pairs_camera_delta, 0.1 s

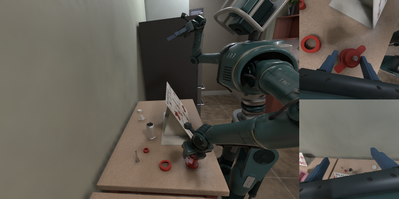R 140 -388 891, -85 51 -13, -24 -16 96, 110. L 193 252 658, 1 63 78, 99 -14 10, 59. Base. Camera 555, -10 -93 -36

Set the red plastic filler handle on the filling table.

R: position x=+0 y=+0 z=+0 | L: position x=+0 y=+0 z=-1 rotation rx=-0.1 ry=-0.1 rz=+0.0 grip=+1 | base forward=+0 left=+0 turn_left=+0.0
